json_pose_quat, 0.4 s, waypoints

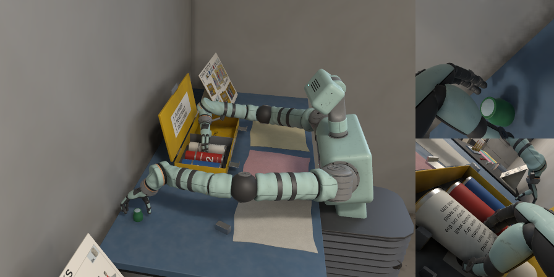R 601 -208 44, -13 26 -96, 2 97 26, 45, tips 13 12 104, 18 70 105, 3 70 105. L 773 269 38, 0 0 -100, -100 -8 0, 71, tips 13 2 105, 18 -81 106, 3 -81 105. Base. Camera 353 1289 946, 14 -86 -49, -98 -17 2
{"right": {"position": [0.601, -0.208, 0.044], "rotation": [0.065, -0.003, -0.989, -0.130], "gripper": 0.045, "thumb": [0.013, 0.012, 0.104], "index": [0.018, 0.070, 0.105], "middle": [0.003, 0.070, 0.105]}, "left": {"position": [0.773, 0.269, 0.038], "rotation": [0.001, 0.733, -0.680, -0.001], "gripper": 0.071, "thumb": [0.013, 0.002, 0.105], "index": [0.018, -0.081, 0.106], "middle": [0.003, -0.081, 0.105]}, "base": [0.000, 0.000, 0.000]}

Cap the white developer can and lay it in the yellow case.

{"right": {"position": [0.602, -0.208, 0.038], "gripper": 0.031, "thumb": [0.015, 0.045, 0.094], "index": [0.017, 0.047, 0.101], "middle": [0.003, 0.058, 0.103]}, "left": {"index": [0.018, -0.081, 0.105]}}
